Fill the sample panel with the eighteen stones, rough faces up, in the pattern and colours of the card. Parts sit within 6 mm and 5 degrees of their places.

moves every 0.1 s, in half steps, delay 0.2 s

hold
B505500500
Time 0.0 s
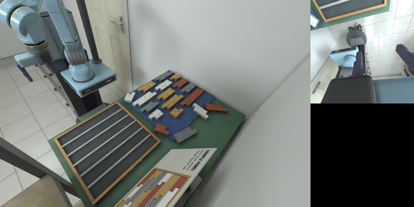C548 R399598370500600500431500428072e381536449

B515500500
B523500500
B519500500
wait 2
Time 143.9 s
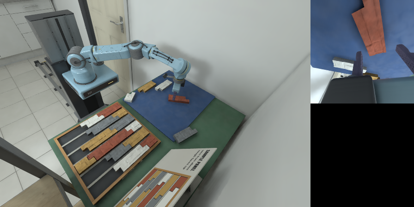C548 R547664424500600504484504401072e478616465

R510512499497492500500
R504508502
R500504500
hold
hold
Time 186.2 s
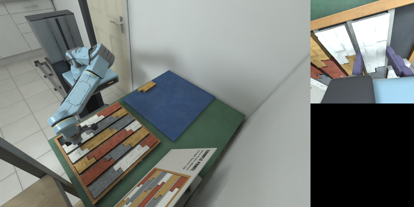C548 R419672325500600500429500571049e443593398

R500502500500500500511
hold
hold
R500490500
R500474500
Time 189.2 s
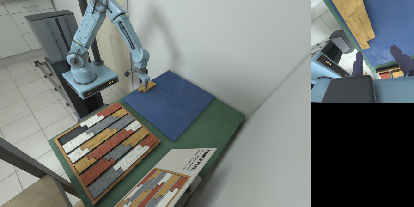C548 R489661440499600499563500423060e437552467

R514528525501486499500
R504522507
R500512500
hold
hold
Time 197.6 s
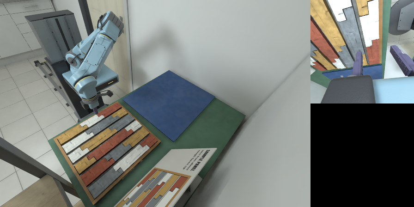C548 R438650365500600499429501570060e452569440

R588486582
R591488582
R590488583
R590486583e509512584
R588486582e508516577
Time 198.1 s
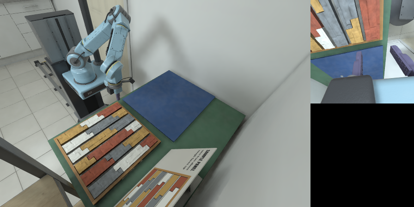C548 R463646388500600499429501570060e456570465

R582488574e504514567
R568490565e502512552
R550494546
R534496531
R519498518
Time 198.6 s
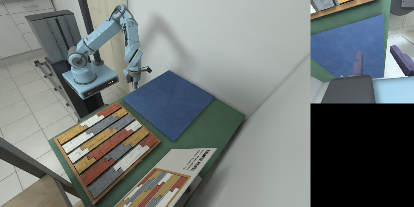C548 R482643406500600499429501570060e457574482

hold
R503500500
hold
hold
hold
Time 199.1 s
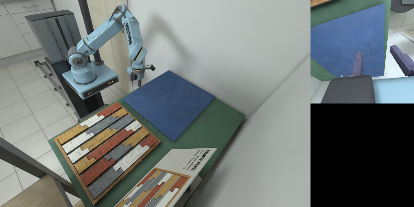C548 R485642409500600500429501570060e457574483

hold
hold
hold
hold
hold
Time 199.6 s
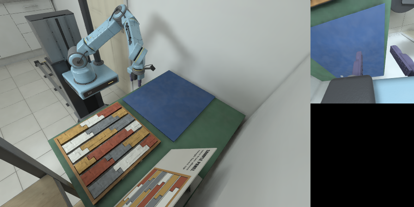C548 R485642409501600500429501570060e457574483

hold
hold
hold
hold
hold
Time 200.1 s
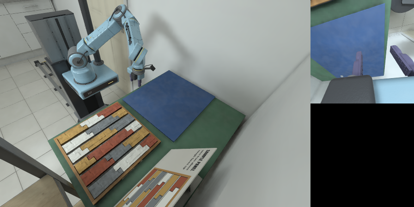C548 R485642409501600500429501570060e457574483

done
